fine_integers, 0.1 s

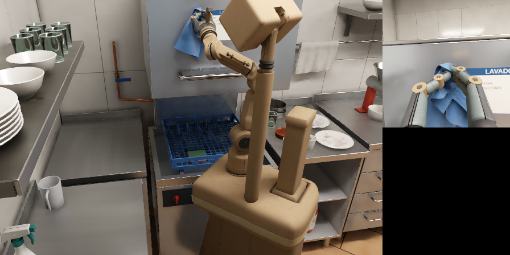R 304 -51 776, 68 -62 39, -67 -74 0, 0, tips 0 1 117, 10 10 124, -10 10 125. Camera -407 1038 974, 50 -73 -47, -82 -57 0
30392,-5116,77646,13717,-5249,20602,0,0,86,11712,967,1004,12443,-967,1035,12453

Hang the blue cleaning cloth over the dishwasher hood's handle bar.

29985,-7661,77555,13687,-5715,20074,0,0,411,11535,967,735,12345,-967,590,12330
